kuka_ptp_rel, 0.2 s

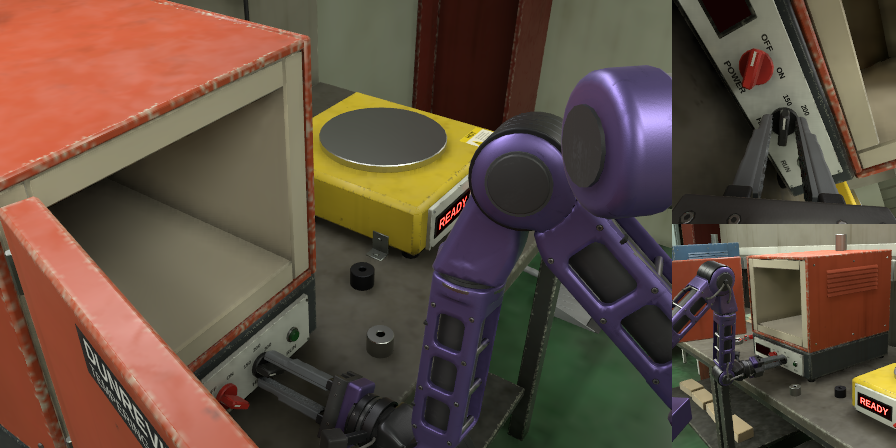R joints -43 44 16 137 10 -90 109, 348 439 65, 70 71 -3, 38 -33 86, 25. Torso joints 52. Camera -319 457 741, 82 -13 -56, -16 -99 0

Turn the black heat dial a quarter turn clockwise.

PTP_REL {A1 0.06, A2 -0.03, A3 -0.02, A4 -0.03, A5 -0.05, A6 0.10, A7 0.02}
GRIP(0.0)
